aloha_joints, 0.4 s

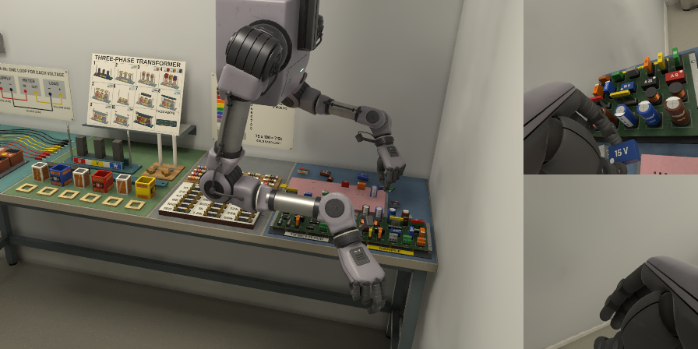R joints -20 -5 111 -37 -59 56, 366 -330 111, 13 -5 -99, 67 -73 13, 17, tips 15 31 124, 22 63 125, 5 62 125, -11 40 66, -27 38 59. L joints -22 38 114 61 -59 -45, 336 341 91, 0 0 -100, -62 78 0, 6, tips 14 -31 124, 22 -60 125, 5 -45 63, -12 -42 56, -28 -40 51. Torso joints 608. Base. Camera 394 -1275 844, -27 87 -42, 95 31 3
[-0.380, 0.671, 1.982, 1.059, -1.028, -0.784, 0.06, 0.014, -0.031, 0.124, 0.022, -0.060, 0.125, 0.005, -0.045, 0.063, -0.012, -0.042, 0.056, -0.028, -0.040, 0.051, -0.346, -0.082, 1.937, -0.647, -1.038, 0.969, 0.17, 0.015, 0.031, 0.124, 0.022, 0.063, 0.125, 0.005, 0.062, 0.125, -0.011, 0.040, 0.066, -0.027, 0.038, 0.059, 0.608, 0.000, 0.000, 0.000]

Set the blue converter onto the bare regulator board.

[-0.467, 0.447, 2.233, 0.807, -1.202, -0.682, 0.00, 0.018, -0.043, 0.120, 0.021, -0.049, 0.121, 0.005, -0.045, 0.063, -0.012, -0.043, 0.056, -0.028, -0.040, 0.051, -0.346, -0.082, 1.937, -0.647, -1.037, 0.969, 0.17, 0.015, 0.031, 0.124, 0.022, 0.064, 0.125, 0.005, 0.062, 0.125, -0.011, 0.040, 0.066, -0.027, 0.038, 0.059, 0.608, 0.000, 0.000, 0.000]
